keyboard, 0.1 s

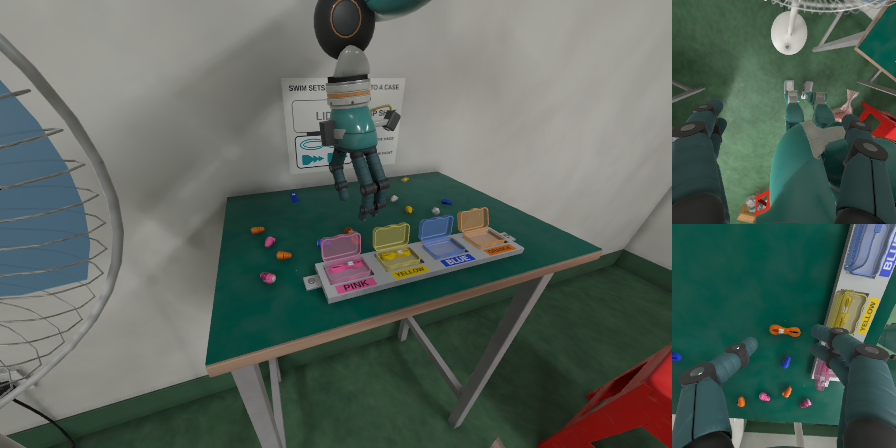R 33 177 371, 10 100 2, 49 -3 -87, 59, tips 0 -39 145, 12 37 147, -12 38 146. L -226 -70 -103, 0 100 0, 70 0 71, 126, tips 0 75 145, 12 -74 147, -12 -74 147. Base. Head -45 31. Camera 247, 0 51 86, 100 0 0

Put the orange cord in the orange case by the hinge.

R> f2 s1 x1
